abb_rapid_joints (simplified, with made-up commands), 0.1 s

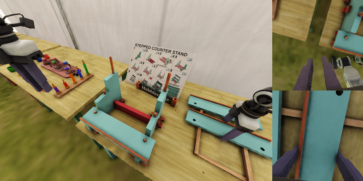R joints 96 77 -115 100 -92 71 141, 407 -446 25, 0 0 -100, -89 46 0, 90. L joints 105 67 -80 102 -79 113 35, 412 369 283, 0 1 -100, -4 -100 -1, 23. Torso joints 359. Base. Head 3 43. Camera 153 4 533, 72 4 -69, 5 -100 0
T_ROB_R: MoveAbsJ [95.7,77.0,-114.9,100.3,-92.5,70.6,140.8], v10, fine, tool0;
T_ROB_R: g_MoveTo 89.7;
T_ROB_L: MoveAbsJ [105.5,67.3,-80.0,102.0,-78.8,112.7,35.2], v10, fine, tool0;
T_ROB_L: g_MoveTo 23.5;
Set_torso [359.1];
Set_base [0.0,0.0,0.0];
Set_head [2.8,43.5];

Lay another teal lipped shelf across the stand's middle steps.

T_ROB_R: MoveAbsJ [97.0,77.7,-113.9,101.1,-92.1,72.8,140.7], v60, fine, tool0;
T_ROB_R: g_MoveTo 79.8;
T_ROB_L: MoveAbsJ [105.5,67.5,-80.0,102.1,-78.8,112.7,35.2], v10, fine, tool0;
Set_base [0.0,-0.1,0.0];
Set_head [2.9,43.5];
